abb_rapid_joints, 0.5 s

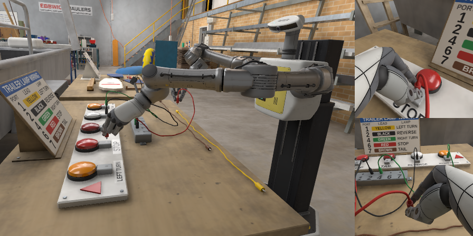R joints 82 80 -74 129 -124 53 -65, 558 -157 117, 19 56 -80, 95 -32 0, 3, tips 16 37 135, 18 62 136, 7 49 68, -11 46 60. L joints 85 40 -76 53 -124 53 -75, 909 177 77, 44 -38 -81, -65 -76 0, 1, tips 16 -37 135, 17 -61 136, 7 -49 68, -11 -47 60. Torso joints 526. Base. Camera 909 984 370, -29 -91 -29, -96 28 5
T_ROB_R: MoveAbsJ [82.0,80.3,-73.7,129.3,-124.0,53.4,-65.4], vmax, fine, tool0;
T_ROB_R: g_MoveTo 2.5;
T_ROB_R: Set_thumb [16.2,36.5,134.7];
T_ROB_R: Set_index [17.6,61.6,136.5];
T_ROB_R: Set_middle [6.8,48.8,68.0];
T_ROB_R: Set_ring [-11.2,46.3,60.3];
T_ROB_L: MoveAbsJ [85.0,40.5,-76.4,52.8,-124.1,53.0,-75.2], vmax, fine, tool0;
T_ROB_L: g_MoveTo 1.5;
T_ROB_L: Set_thumb [16.3,-37.3,134.6];
T_ROB_L: Set_index [17.2,-61.1,135.9];
T_ROB_L: Set_middle [6.9,-48.7,67.6];
T_ROB_L: Set_ring [-10.8,-46.8,60.3];
Set_torso [525.8];
Set_base [0.0,0.0,0.0];

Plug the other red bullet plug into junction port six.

T_ROB_R: MoveAbsJ [82.0,80.3,-73.7,129.3,-124.0,53.3,-65.4], vmax, fine, tool0;
T_ROB_R: g_MoveTo 0.0;
T_ROB_R: Set_thumb [18.1,47.3,131.7];
T_ROB_R: Set_index [19.1,51.2,133.2];
T_ROB_R: Set_middle [6.8,48.9,68.0];
T_ROB_R: Set_ring [-11.2,45.8,60.7];
T_ROB_L: MoveAbsJ [84.7,40.4,-76.6,53.0,-124.6,52.6,-74.5], vmax, fine, tool0;
T_ROB_L: g_MoveTo 0.0;
T_ROB_L: Set_thumb [20.8,-52.3,130.7];
T_ROB_L: Set_index [19.8,-46.1,130.9];
T_ROB_L: Set_middle [6.8,-48.8,67.6];
T_ROB_L: Set_ring [-10.8,-46.3,60.2];
